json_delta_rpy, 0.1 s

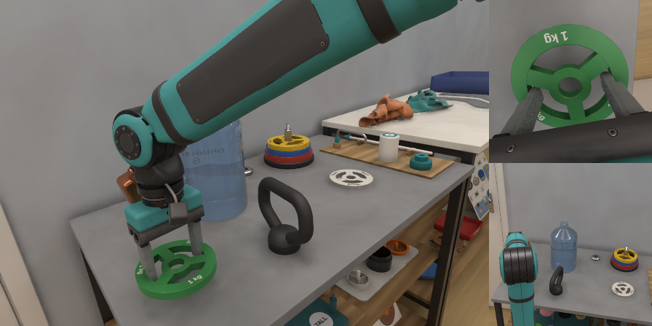R 433 393 65, 0 0 -100, -47 88 0, 75. Base. Camera -13 358 394, 91 -20 -35, -24 -97 -7

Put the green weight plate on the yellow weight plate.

{"arm": {"position": {"x": 2.9, "y": -13.9, "z": 17.8}, "rotation": {"roll": 0.1, "pitch": 0.1, "yaw": 1.7}, "grip": 0.80}}
